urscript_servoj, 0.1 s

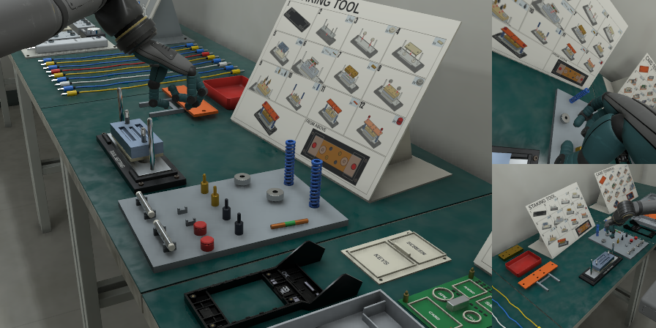R joints 73 81 98 126 -114 89 86, 472 -50 124, -1 0 -100, 85 -53 -1, 13, tips 14 22 91, 14 59 92, 5 37 62. Torso joints 532. Base. Camera 176 -867 434, 41 81 -42, 89 -45 1
servoj([1.2712, 1.4112, 1.7105, 2.1986, -1.9966, 1.5516, 1.5008])
rq_move(213)
set_thumb([0.014, 0.022, 0.091])
set_index([0.014, 0.059, 0.092])
set_middle([0.005, 0.037, 0.062])
set_torso([0.532])
set_base([0.000, 0.000, 0.0000])

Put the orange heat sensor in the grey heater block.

servoj([1.2565, 1.4001, 1.6565, 2.0935, -2.0177, 1.5940, 1.6089])
rq_move(195)
set_thumb([0.014, 0.017, 0.091])
set_index([0.014, 0.056, 0.092])
set_middle([0.005, 0.037, 0.063])
